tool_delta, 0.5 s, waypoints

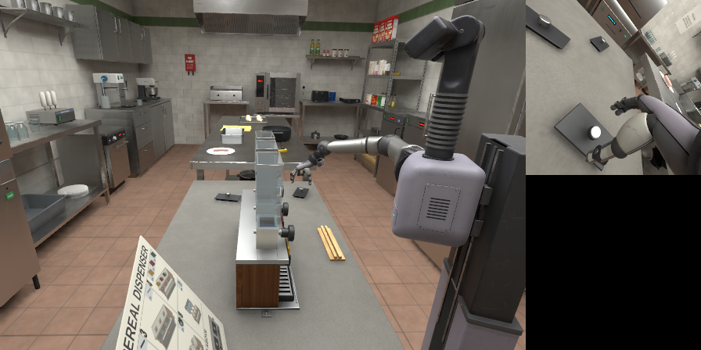R 198 497 1337, 0 100 -1, -94 0 35, 73, tips 12 -4 104, 20 82 106, 5 82 106, -8 34 55. Base. Camera 563, 1 33 94, 100 -2 0

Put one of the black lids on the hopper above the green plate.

R501500507500500500501t500499500i500500500m500500500r500500500 B500500500
